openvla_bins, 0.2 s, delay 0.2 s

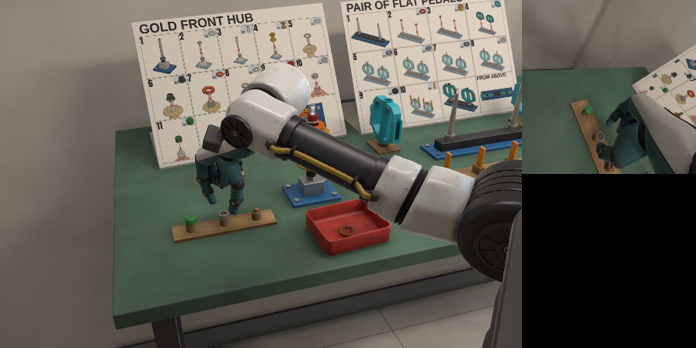R -63 44 762, 4 87 50, -77 -30 57, 18, tips 15 24 124, 15 70 126, 6 43 74, -10 40 66, -21 40 59. Base. Camera 458, -4 -87 -50

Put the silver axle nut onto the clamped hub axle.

128 135 132 128 130 129 46 128 128 128 128 128 128 128 128 128 128 128 128 128 128 128 128 128 128
